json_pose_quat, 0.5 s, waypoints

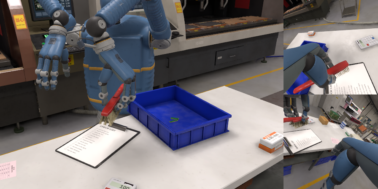R 571 -159 198, 0 0 -100, 100 0 0, 154, tips 26 -17 196, 37 167 198, 7 168 200, -22 168 194. L 780 174 186, 6 -26 -97, -7 -96 25, 32, tips 26 -46 197, 36 -103 199, 7 -103 199, -21 -101 194. Camera 1810 494 676, -91 -17 -39, -18 98 -1
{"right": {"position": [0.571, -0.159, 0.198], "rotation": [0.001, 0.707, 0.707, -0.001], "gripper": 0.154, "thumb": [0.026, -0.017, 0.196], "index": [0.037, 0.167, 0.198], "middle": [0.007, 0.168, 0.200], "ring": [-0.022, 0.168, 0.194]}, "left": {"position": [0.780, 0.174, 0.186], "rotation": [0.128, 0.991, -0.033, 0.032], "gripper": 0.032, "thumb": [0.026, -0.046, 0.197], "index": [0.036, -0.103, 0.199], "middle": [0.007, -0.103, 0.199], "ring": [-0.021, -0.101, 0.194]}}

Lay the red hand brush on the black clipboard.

{"right": {"position": [0.571, -0.158, 0.198], "rotation": [0.000, 0.707, 0.708, -0.002]}, "left": {"position": [0.844, 0.113, 0.118], "rotation": [0.111, 0.992, -0.029, 0.046], "gripper": 0.017, "thumb": [0.024, -0.069, 0.190], "index": [0.036, -0.089, 0.195], "middle": [0.007, -0.095, 0.195], "ring": [-0.021, -0.096, 0.192]}}
